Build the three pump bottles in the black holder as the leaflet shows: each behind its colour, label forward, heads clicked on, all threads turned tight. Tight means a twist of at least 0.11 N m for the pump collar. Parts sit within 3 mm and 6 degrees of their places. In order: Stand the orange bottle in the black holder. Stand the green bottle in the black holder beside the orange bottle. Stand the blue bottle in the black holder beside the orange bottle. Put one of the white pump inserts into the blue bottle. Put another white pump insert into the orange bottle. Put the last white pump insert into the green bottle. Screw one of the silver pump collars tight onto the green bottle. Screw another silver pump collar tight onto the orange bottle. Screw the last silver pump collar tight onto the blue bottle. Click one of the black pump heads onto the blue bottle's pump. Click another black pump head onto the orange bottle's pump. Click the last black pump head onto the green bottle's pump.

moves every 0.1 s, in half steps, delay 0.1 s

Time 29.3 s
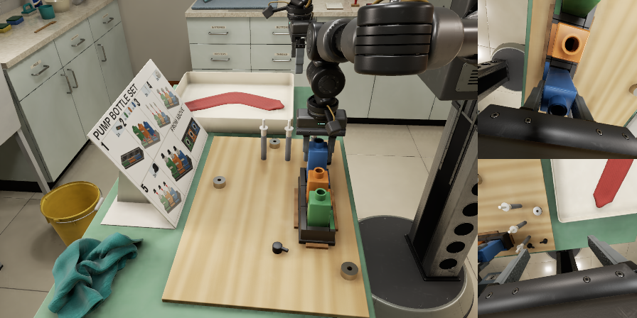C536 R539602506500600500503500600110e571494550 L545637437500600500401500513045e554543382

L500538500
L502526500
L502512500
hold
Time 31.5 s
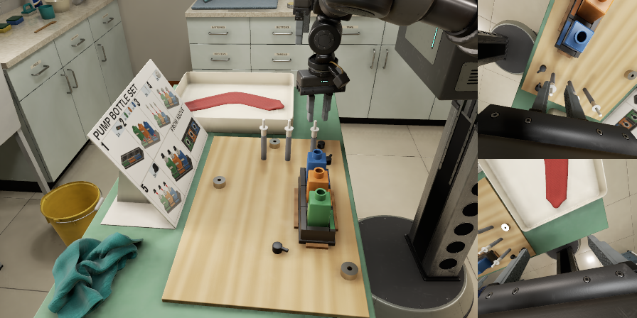C536 R549596547500600499533501595110e577497596 L548621462500600499401500487028e548527407

L504516526
L501512510500496500500
R500500498
hold
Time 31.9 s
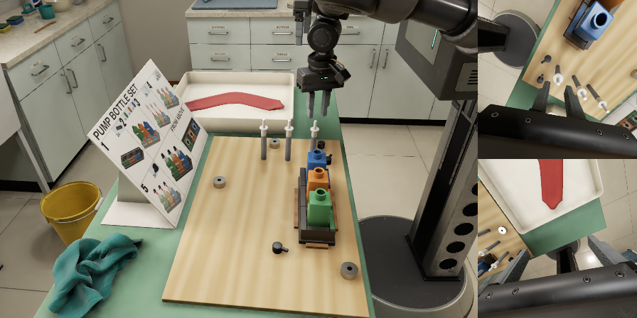C536 R549598549500600500534500594110e576499599 L549623469500600500402500479028e546528414

hold
hold
L498522500
L498544498
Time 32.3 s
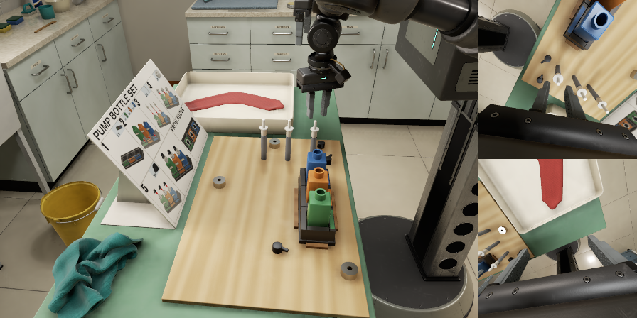C536 R550598549500600500534500594110e576499599 L549623469500600500402500479028e546528414

L498550498
L498538500
L500520500
L502508500
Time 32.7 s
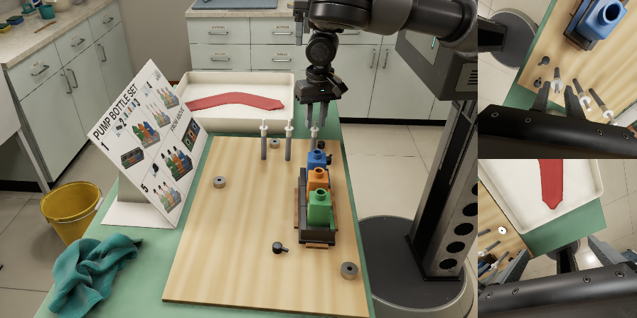C536 R549598549500600500534500594110e576499599 L548632469500600500402500479028e544535415

L500500500500500500500
L500500500500500500472
hold
hold
